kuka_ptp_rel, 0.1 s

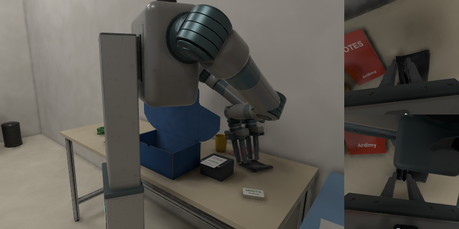R joints 58 -15 -100 63 54 -89 71, 510 163 26, 13 -23 -96, 23 -94 26, 31. L joints 72 35 -113 85 88 -45 -118, 600 184 25, 0 -26 -96, 23 -94 26, 31. Torso joints 876. Base. Camera -181 -764 528, 31 92 -23, 95 -32 0

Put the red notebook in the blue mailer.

R: PTP_REL {A1 0.23, A2 1.01, A3 0.95, A4 1.89, A5 0.31, A6 0.45, A7 0.27}
R: GRIP(37.7)
L: PTP_REL {A1 1.08, A2 -0.43, A3 -0.58, A4 0.55, A5 -0.64, A6 -1.92, A7 1.53}
L: GRIP(38.1)
